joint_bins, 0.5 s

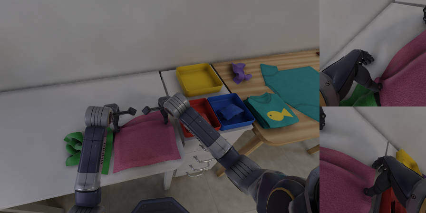R joints 24 31 -59 93 6 -76 33, 529 -67 776, 2 0 -100, 99 11 2, 78, tips 15 -1 123, 20 91 125, 4 92 124, -13 84 121, -27 86 110. L joints -11 13 1 101 -10 -77 15, 510 153 777, 2 0 -100, -99 -11 -2, 77, tips 16 5 122, 21 -87 126, 4 -86 125, -13 -87 122, -28 -89 109. Torso joints 516. Base. Head -6 52. Camera 107 -7 1371, 62 -6 -78, -10 -100 0

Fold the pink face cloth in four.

124 133 130 122 131 130 129 62 129 146 125 128 112 126 128 115 127 128 119 128 128 118 127 129 132 129 123 129 129 126 177 127 119 129 128 128 128 128 128 128 128 128 128 128 128 128 128 128 128 128 128 128
